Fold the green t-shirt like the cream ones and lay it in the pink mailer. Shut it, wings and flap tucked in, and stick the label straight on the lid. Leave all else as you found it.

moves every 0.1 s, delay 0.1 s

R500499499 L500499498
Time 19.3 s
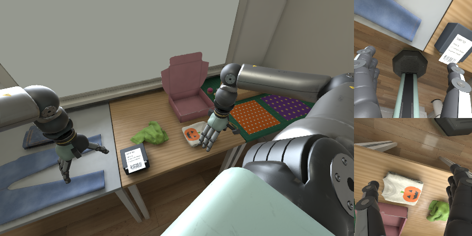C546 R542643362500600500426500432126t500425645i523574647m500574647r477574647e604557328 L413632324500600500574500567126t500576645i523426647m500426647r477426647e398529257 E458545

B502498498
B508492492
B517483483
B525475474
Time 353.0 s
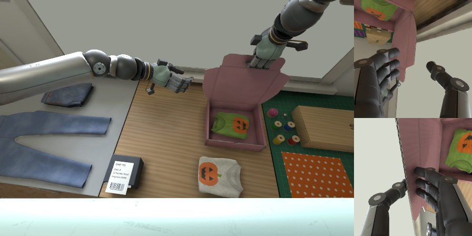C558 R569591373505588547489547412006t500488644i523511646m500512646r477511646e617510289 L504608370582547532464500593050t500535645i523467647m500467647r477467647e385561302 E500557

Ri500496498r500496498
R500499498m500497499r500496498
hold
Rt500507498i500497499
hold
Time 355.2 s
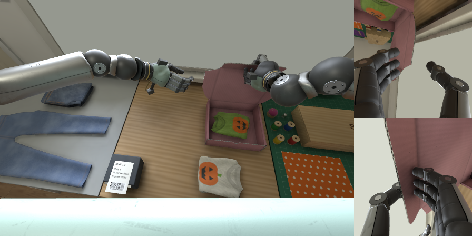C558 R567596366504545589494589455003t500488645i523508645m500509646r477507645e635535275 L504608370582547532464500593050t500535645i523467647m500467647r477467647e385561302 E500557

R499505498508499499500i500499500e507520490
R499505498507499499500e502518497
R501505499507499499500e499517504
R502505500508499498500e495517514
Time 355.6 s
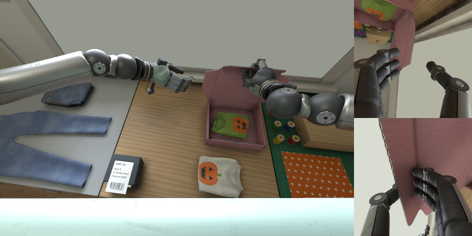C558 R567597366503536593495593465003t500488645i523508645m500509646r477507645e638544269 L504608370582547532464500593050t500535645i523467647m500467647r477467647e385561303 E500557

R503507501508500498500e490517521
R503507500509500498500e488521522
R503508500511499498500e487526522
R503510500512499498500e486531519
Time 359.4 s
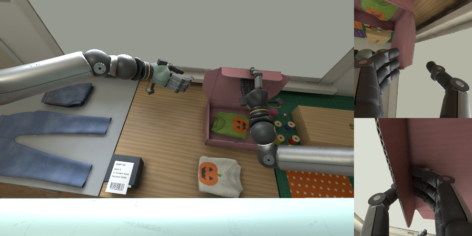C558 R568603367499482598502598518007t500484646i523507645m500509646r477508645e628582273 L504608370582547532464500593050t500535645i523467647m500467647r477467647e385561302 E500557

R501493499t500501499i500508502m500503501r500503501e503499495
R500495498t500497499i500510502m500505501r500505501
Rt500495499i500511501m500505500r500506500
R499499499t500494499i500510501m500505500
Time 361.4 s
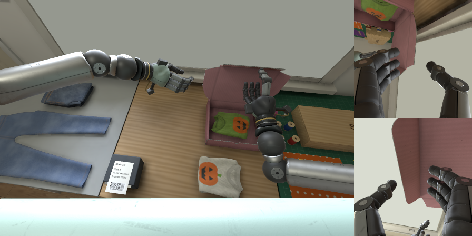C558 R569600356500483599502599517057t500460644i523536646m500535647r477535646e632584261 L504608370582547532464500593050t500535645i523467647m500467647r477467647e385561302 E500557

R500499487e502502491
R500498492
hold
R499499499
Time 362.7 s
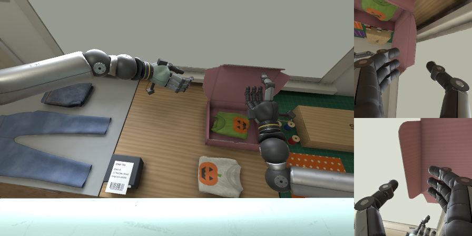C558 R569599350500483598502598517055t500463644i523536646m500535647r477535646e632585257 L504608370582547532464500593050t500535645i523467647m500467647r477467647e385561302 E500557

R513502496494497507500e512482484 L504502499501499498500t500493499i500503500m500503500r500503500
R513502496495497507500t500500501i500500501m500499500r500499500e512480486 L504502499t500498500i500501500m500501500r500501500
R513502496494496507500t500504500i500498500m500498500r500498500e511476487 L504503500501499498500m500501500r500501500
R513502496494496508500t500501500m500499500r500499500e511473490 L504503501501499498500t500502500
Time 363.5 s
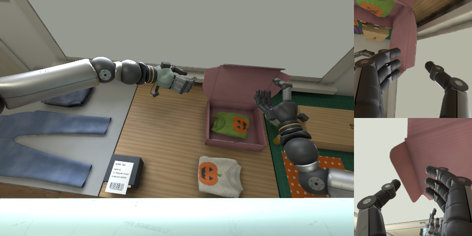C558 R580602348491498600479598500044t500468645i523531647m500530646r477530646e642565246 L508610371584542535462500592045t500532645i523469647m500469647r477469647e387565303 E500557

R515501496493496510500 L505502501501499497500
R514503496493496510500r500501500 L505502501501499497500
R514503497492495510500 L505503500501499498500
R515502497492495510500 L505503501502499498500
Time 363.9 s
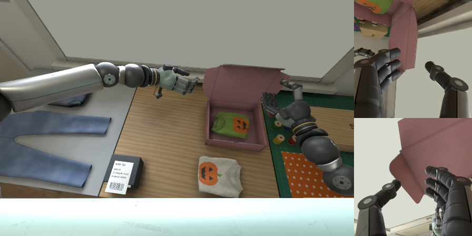C558 R587603347485507599466593488044t500468645i523531647m500531646r477530646e644552241 L510612372585539536461500592045t500532645i523469647m500469647r477469647e388568303 E500557

R515502497492495511500 L505503501502499497500
R515503497491495511500 L505503501501499497500
R514503497491495511500 L506502501501499497500
R514504497491495511500 L506502501501499497500
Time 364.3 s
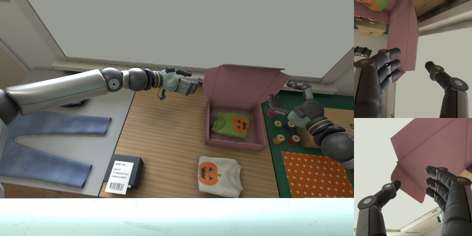C558 R593605346476516596453584474045t500468645i523531647m500531646r477530646e644540236 L513613373586535538459500591045t500532645i523469647m500469647r477469647e390571303 E500557

R513504497491495512500 L506504501501499497500
R513503497491495512500 L506503502501498497500
R513503498491495512500 L506502501501498497500
R513503500491495512500 L506502501502499497500
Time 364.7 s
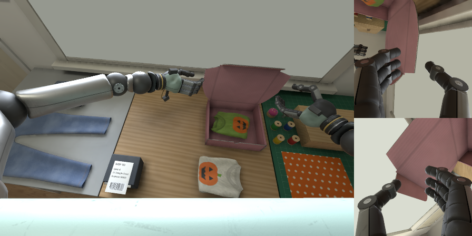C558 R599608345465524591442570459045t500468645i523531647m500531646r477530646e643533234 L516615374586531540458500591045t500532645i523469647m500469647r477469647e392575304 E500557

R514503503491494512500 L506502502502499497500
R514503506492494511500 L506502502
R513503508492495511500 L506502501
R513503509492496511500 L506502502
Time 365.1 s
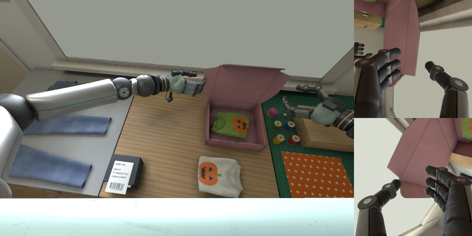C558 R605610347453528583435552445045t500468645i523531647m500531646r477530646e643533234 L519616375587527542456500590045t500532645i523469647m500469647r477469647e395578304 E500557

R513503511492495511500 L506501502
R512503512492495510500 L505501502
R511503512492496510500 L505501502
R510503513492496510500 L505501501
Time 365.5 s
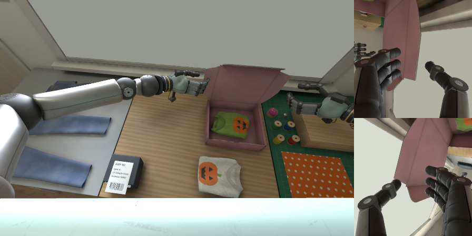C558 R611612352442529576432534435045t500468645i523531647m500531646r477530646e644539237 L522617376587527542456500590045t500532645i523469647m500469647r477469647e398579305 E500557

R508503513493496509500 L505501501
R507503513493496509500 L504501502
R506504512493496509500 L504500502
R505504512494496508500 L504500501500500499500
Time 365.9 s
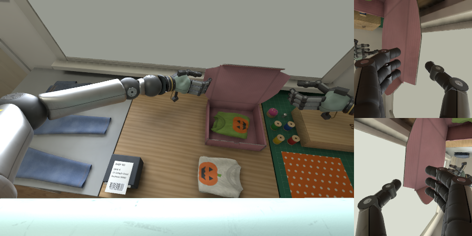C558 R615614358433529569433516428045t500468645i523531647m500531646r477530646e644548242 L525618377587527542456500590045t500532645i523469647m500469647r477469647e400580306 E500557

R503504511495497507500 L504500501
R501504511495497507500 L504500501
R495504512 L504500502
R487504513499500501500 L504500502
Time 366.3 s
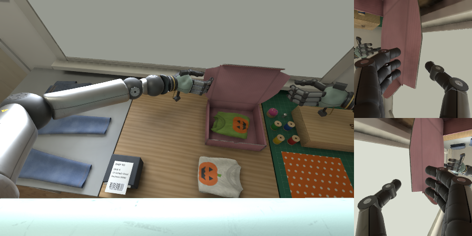C558 R616616363426526562436502423045t500468645i523531647m500531646r477530646e642557248 L527619378587526542456500590045t500532645i523469647m500469647r477469647e402580307 E500557

R480505514 L503500501
R479505513 L503500500
R485503508
L500499500
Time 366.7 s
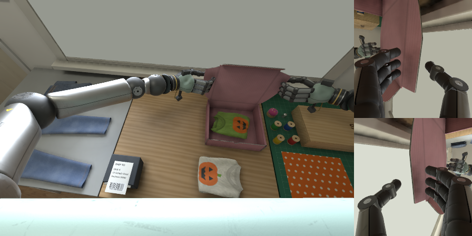C558 R610618369426526562436500423045t500468645i523531647m500531646r477530646e641562253 L528619379587526542456500590045t500532645i523469647m500469647r477469647e404581308 E500557

hold
hold
hold
hold
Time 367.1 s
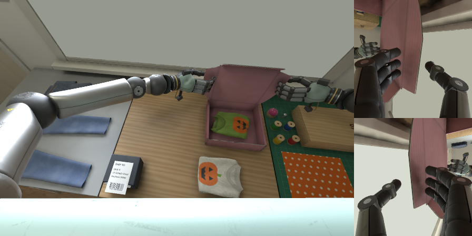C558 R608619370426526562436500423045t500468645i523531647m500531646r477530646e641562253 L529619380587526542456500590045t500532645i523469647m500469647r477469647e405581308 E500557

L498499499
hold
L498498498
hold
hold
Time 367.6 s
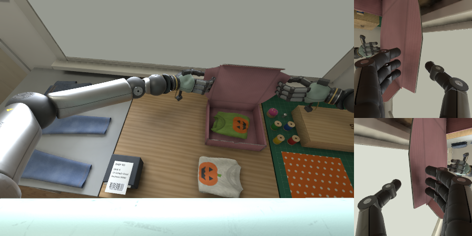C558 R608619370426526562436500423045t500468645i523531647m500531646r477530646e641562253 L529619379587526542456500590045t500532645i523469647m500469647r477469647e404581308 E500557

hold
R498498498t500502500i500497500m500497500r500498500 L499499501
R497498498t500503500i500498500m500498500r500499500 L498499502t500496500i500502500m500502500r500502500
R497499498t500501500i500499500m500499500 Lt500499500r500501500
Rt500503500i500497500m500497500r500496500 Lt500496500i500505500m500505500r500504500
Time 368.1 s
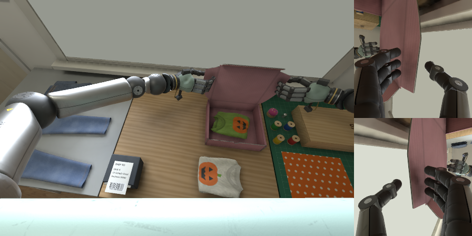C558 R608619370426526562436500423041t500470645i523529647m500529646r477530646e641562253 L528619380587526542456500590043t500531645i523470647m500470647r477470647e405581308 E500557

Rt500504499i500498500m500498500r500498500 Lt500495499i500503499m500503499
Rt500511497i500495499m500495499r500495499 Lt500488497i500506499m500506499r500506499
Rt500501500i500498500m500498500r500499500 Lt500498500i500501500m500502500r500502500
Rt500502500i500498500r500498500 Lt500498500i500502500m500502500r500502500
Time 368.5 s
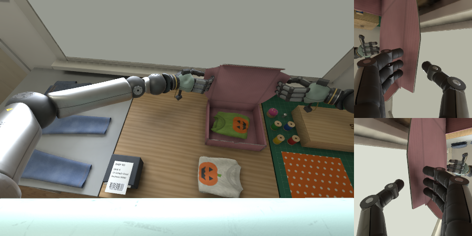C558 R608619370426526562436500423032t500476643i523525646m500526646r477526646e641562253 L528619380587526542456500590031t500524643i523475646m500475646r477475646e405581308 E500557

Rt500505499i500496499m500496499r500496499 Lt500495499i500504499m500504499r500504499
Rt500500501i500498500m500498500r500498500 Lt500500501i500502500m500502500r500502500
Rt500501500m500499500 Lt500498500
Rt500505499i500497500m500497500r500498500 Lt500502501m500499501
Rt500501501i500498501m500499501r500499501 Li500499501
Rt500499501i500500501m500501501r500501501 Lt500496500i500502500m500502500r500502500
Rt500504500i500497500m500498500r500497500 Lt500500501i500501500m500501500r500501500
Rt500499501i500499500m500499500r500499500 Lt500499500
Rt500501500i500498500 Lt500494498i500504499m500504499r500503499
Rt500500501i500498500m500499500r500499500 Lt500499500i500501500m500501500r500501500
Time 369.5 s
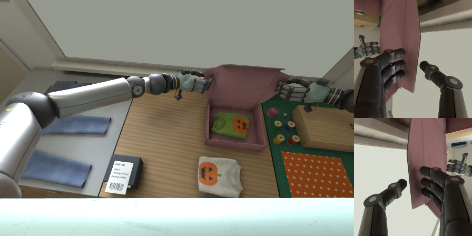C558 R608619370426526562436500423024t500480644i523520647m500522646r477522646e641562253 L528619380587526542456500590026t500522645i523478646m500478646r477478646e405581308 E500557

Rt500499500i500499500 Lt500499500i500504500m500504500r500504500
Rt500503499i500498499m500498499r500498499 Lt500499500i500501500m500501500r500500501
Rt500501500i500499500m500499500r500499500 Lt500493498i500504499m500504499r500503499
Rt500500501m500501500r500501500 Lt500500501i500501500m500501500r500501500
Rt500504499i500498500m500498500r500499500 Lt500499500i500501500m500501500r500502500
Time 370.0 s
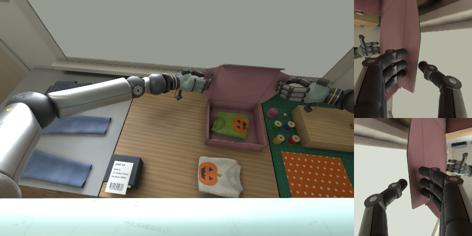C558 R608619370426526562436500423022t500481644i523518646m500520646r477521646e641562253 L528619380587526542456500590019t500518644i523481646m500481646r477480646e405581308 E500557

Rt500501500i500499500m500499500r500500501 L499499499500499500500t500495499i500503500m500503500r500504500
R499498497500502500500t500502500i500498500m500496500r500496500 L499499498500498500500t500500501i500501501m500501501r500501501
R499498496500504500500t500502500i500497500m500496500r500496500 L499499496500496500500i500499500m500499500
R498499496500504500500r500495500 L499499495501495500500t500496499i500503499m500503499r500503499e500501499
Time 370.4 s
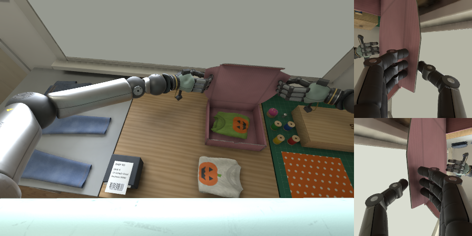C558 R608619369427526563435500424019t500482644i523517646m500519646r477520647e641562252 L528619380586526543455500589014t500515644i523483646m500484646r477483646e404581308 E500557

R498499496500504500500t500504500i500496500m500496500r500495500 L499499496501495500500t500499501i500503500m500503500r500503500
R498499496500505500500m500496500r500495500 L499499496500496500500t500498501i500504501m500504501r500505500
R498499496500505500500t500501500i500496500m500496500r500495500 L499500496500496500500t500502501i500503501m500503501r500499500
R498499496500505500500t500498500m500496500r500499500 L500499496500495500500i500505500m500504500
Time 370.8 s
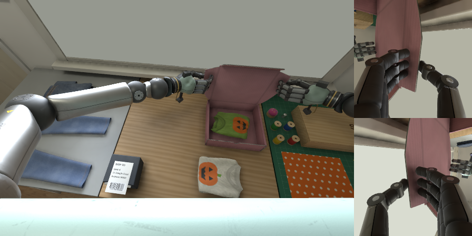C558 R607619369431526568430500429012t500484645i523513646m500514646r477515647e642560249 L528619379583526549449500586012t500515645i523485646m500486646r477485647e404582307 E500557

R497498496500504500500t500504499i500499500m500499500r500498499 L500499496500495500500t500493498i500502499m500502499r500504499
R498498496500504500500t500511496i500497498m500497499r500495498 L500499496500496500500t500486495i500504498m500504498r500508498
R498498496501504500500t500518492i500494497m500495497r500492497 L499499496500496500500t500482492i500506497m500506497r500510497
R498499497500503500500i500494497m500495497r500491496 L499499497r500511496
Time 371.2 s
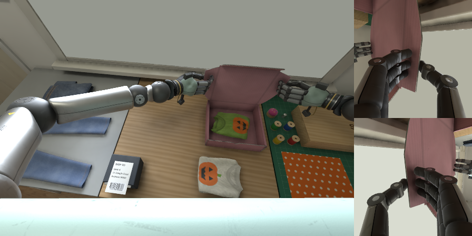C558 R607619367436526572425500433008t500485645i523510646m500511646r477514647e643557247 L528619378579526555443500582006t500513645i523490646m500489646r477485647e404584306 E500557

R498499498500502500500i500495499m500494498r500489496 L499499498500498499500t500487494i500504498m500508497r500512496
R498499498500504500500t500511496i500495499m500493498r500489496 L500499498500496499500m500509497
R497499496500507500500 L500499496500493500500t500489495
R497499495500508500500t500512495 L501499494500491500500t500488495i500503499
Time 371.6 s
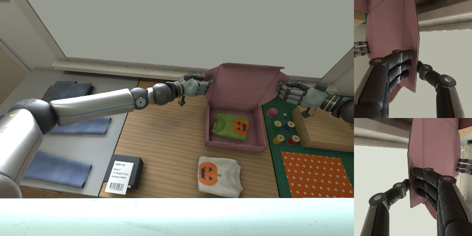C558 R607619367438526574423500436003t500490643i523508645m500510645r477513646e643556246 L528619377578526557441500580002t500510643i523492644m500489646r477486646e404585305 E500557

R496499495500509500500i500495498 L501499494500490500500
R496499495500511500500 L501499494500490500500
R495499494500512500500 L502499494500489500500
R495499494500512500500 L502499493500488500500
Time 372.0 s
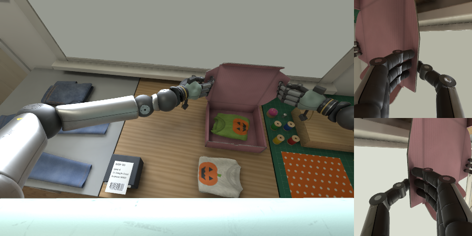C558 R606619365450526582415500448003t500489644i523507645m500510645r477512646e643552244 L529619376569526568430500571002t500510644i523493644m500490646r477487646e406589304 E500557

R494499494501512500500 L503499493500487499500
R494499495501513500500 L503499493500487499500
R494499495500513500500 L504499493500487500500
R494499495500512500500 L504499494500487500500
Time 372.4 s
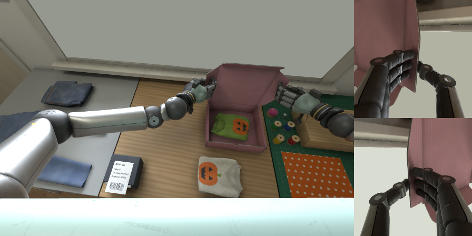C558 R605619363465526590407500464002t500489644i523507645m500509645r477512646e644550242 L530619374556526579418500558002t500510644i523494644m500491646r477488646e412594304 E500557

R493499496500511500500 L504499495500488500500e527505505
R493499497500511500500 L504499495500489500500
R494499497501510500500 L504499496500490499500
R494500498501509500500 L503499496500491499500
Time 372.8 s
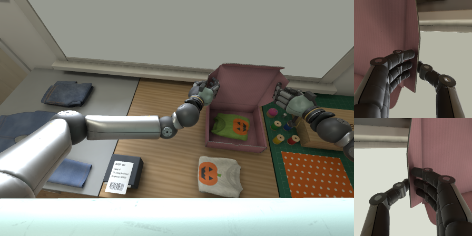C558 R603619362481526595402500480002t500489644i523506645m500509645r477511646e644550242 L531619372541526587410499543001t500510644i523494644m500491645r477488646e422597305 E500557

R494500498500508501500 L503499496500492500500
L502499497500494500500
hold
Li500502500r500510496
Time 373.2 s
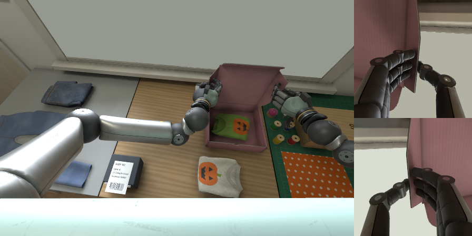C558 R602619361491526596400500491001t500489644i523506645m500509645r477511646e643553243 L532619371532526591406500533001t500510644i523494644m500491645r477488646e431597307 E500557

hold
R498499499500501500500
R497499499500502500500 L501499499501499500500
R495500498500502500500 L502499497500498500500
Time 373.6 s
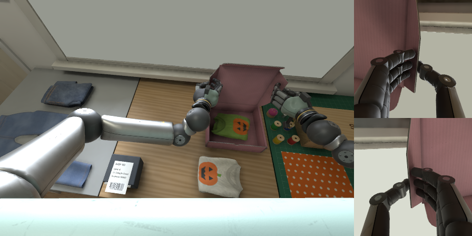C558 R602619361492526596400500491001t500489643i523506645m500509645r477511646e643553243 L532619371531526591405500532001t500510644i523494644m500491645r477489646e431596307 E500557

R494500497500503500500i500495498m500494498 L504499496500497500500
R492500497500504500500 L505499496500496499500
R492500498500504500500 L506499496500496499500
R492500498500504500500 L506499496500496500500
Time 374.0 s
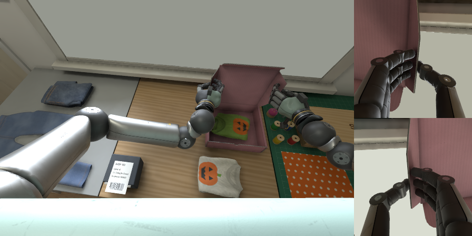C558 R600619361496526596400500496000t500489643i523505644m500507645r477509645e643555244 L534619370527526593404500528000t500510644i523494644m500492645r477490646e436596308 E500557

R491500498500504500500 L506500497500496500500t500487495i500503499m500506497
R491500499500504500500t500513495i500495498r500495499 L506500496500495500500
R491500500500504500500m500496498 L506499497500496500500
R492500500501503500500 L507499497500496500500i500504498
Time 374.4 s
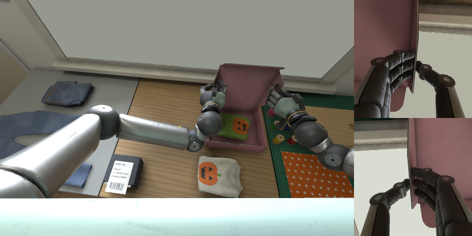C558 R598619360502526596400500502000t500490643i523505645m500507645r477508645e643559245 L536619369521526594402500522000t500509644i523494645m500493645r477492645e444595308 E500557

R492500500501503500500i500494497 L505499498i500505498
R493500500i500493497 L505499498501497500500
R494500500500501500500
hold
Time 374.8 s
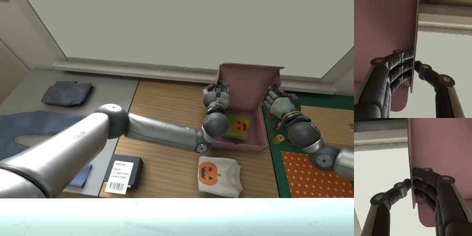C558 R595619360506526596400500506000t500491644i523506645m500507645r477507646e642563246 L538619368516526595401500517000t500509644i523493645m500493645r477493645e451593308 E500557

hold
R496500501500500499500 L502499499t500489495i500506497r500505498
R494500501500501499500 L504500499500499500500
R493500501500501500500 L505500498500498500500
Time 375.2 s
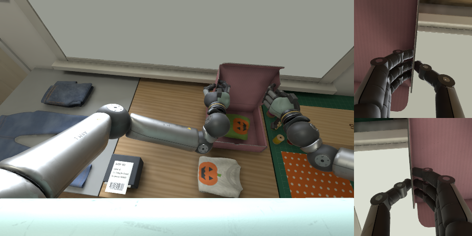C558 R595619360507526596400500508000t500491644i523506645m500507645r477507645e642564246 L538619368516526595401500517000t500509644i523493645m500493645r477493645e452593308 E500557

R492500501500502500500t500511495i500491496r500498499 L506500498500498500500
R492500502 L507500499500498500500
R492500502500501499500 L506499499i500508497r500503499
R493500502500501499500 L505500499500499500500
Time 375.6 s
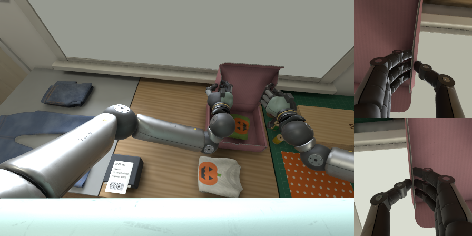C558 R593619361510526596401500510000t500491644i523507645m500507645r477507645e640568248 L541619369513526596401500513000t500509644i523492645m500493645r477493645e457593308 E500557

R493500502500501500500 L505500499500499500500
Ri500489494 Li500509495
R497500500500500499500
hold
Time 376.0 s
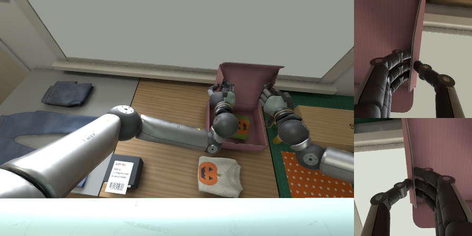C558 R591619361512526596401499512000t500491644i523507646m500507645r477506645e639571249 L542619369511526596401500512000t500509644i523492646m500493645r477494645e460593307 E500557

hold
R496500501 L503500498500500500500
R495500501500500500500 L504500499
R494500502 L505500499i500511495r500502499
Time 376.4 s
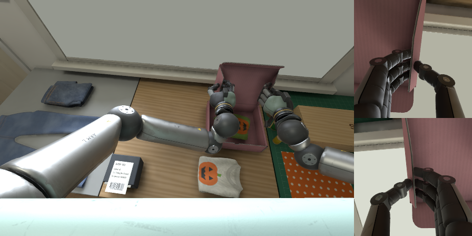C558 R591619362512526596401500513000t500491644i523508645m500507645r477506645e639571249 L542619369511525596401500511000t500509644i523492645m500493645r477494645e460593307 E500557

R493500503500501499500r500499500 L505500499499499501500
R492500503 L506500500
R493501503i500487493r500501500 L507500500500499500500
R493501503499500500500 L506500500
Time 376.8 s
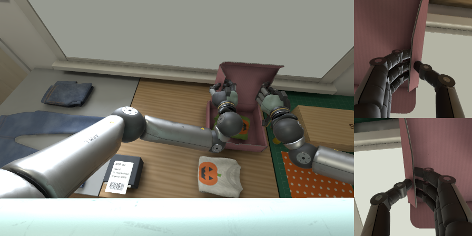C558 R590619363514525596401500515000t500490644i523508646m500507645r477506645e638575250 L544619370509526596400500509000t500509644i523491646m500492645r477494645e463593306 E500557

R494501502m500496499r500496498e498503506 L505500499
Re499502505
R496501501500499499500 L503500498i500513493r500501500
R496501500
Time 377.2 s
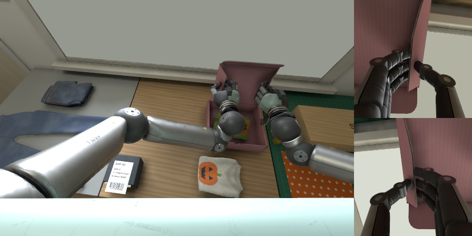C558 R589618364515526595401500516000t500490644i523508646m500507645r477506645e637576252 L545619371508525596400501508000t500510644i523491646m500492645r477494645e465593305 E500557

hold
Rt500508496i500490494m500497498r500498499 Lt500491496i500510495m500504498
R497501499t500503499i500496499m500499500r500499500 L501500496t500497499i500503499m500501500r500500499
R498501498499498500500t500499500i500501500m500501500r500501500 L500500496499502501500t500501500i500499500m500499500r500499500
R500501497499497500500 L498500496
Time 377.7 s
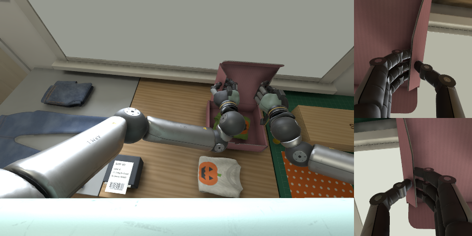C558 R589618364515525596401500516000t500489644i523508646m500507645r477506645e637576252 L545619370508525596400500508001t500511644i523491646m500492645r477494645e465593305 E500557

R501500497t500501500 L497500497500503500500
R502499496500497499500t500501500 L496499497r500499500
R502499496t500500499i500502500m500502500r500502500 L494499497500503500500t500499499i500498500m500498500r500498500
R503499496500497500500t500496499i500506500m500506500r500506500 L494498497500503500500t500503499i500495500m500494500r500494500
